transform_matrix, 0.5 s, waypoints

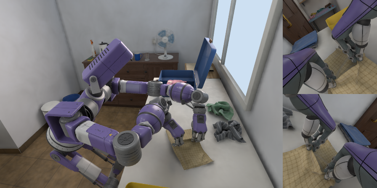R 552 -53 52, 3 8 -100, 80 -60 -3, 0, tips 16 44 125, 22 56 127, 4 57 125, -12 48 121. L 638 -22 50, -9 0 -100, -14 99 1, 0, tips 16 -39 124, 22 -52 126, 5 -51 124, -12 -47 122. Base. Camera 555 -680 690, -23 84 -49, 97 22 -7
right matrix: 0.601 0.799 0.032 0.552 0.795 -0.601 0.084 -0.053 0.086 -0.025 -0.996 0.052; gripper: 0.000; thumb: 0.016 0.044 0.125; index: 0.022 0.056 0.127; middle: 0.004 0.057 0.125; ring: -0.012 0.048 0.121
left matrix: -0.986 -0.139 -0.088 0.638 -0.139 0.990 -0.004 -0.022 0.087 0.009 -0.996 0.050; gripper: 0.000; thumb: 0.016 -0.039 0.124; index: 0.022 -0.052 0.126; middle: 0.005 -0.051 0.124; ring: -0.012 -0.047 0.122
base: 0.000 0.000 0.000

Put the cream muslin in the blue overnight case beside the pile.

right matrix: 0.601 0.799 0.036 0.551 0.795 -0.601 0.079 -0.052 0.085 -0.019 -0.996 0.082; thumb: 0.021 0.084 0.104; index: 0.018 0.028 0.115; middle: 0.004 0.047 0.120; ring: -0.012 0.047 0.121
left matrix: -0.986 -0.140 -0.085 0.641 -0.141 0.990 -0.003 -0.021 0.085 0.009 -0.996 0.082; thumb: 0.020 -0.074 0.105; index: 0.018 -0.027 0.114; middle: 0.005 -0.043 0.120
base: 0.001 0.000 0.000
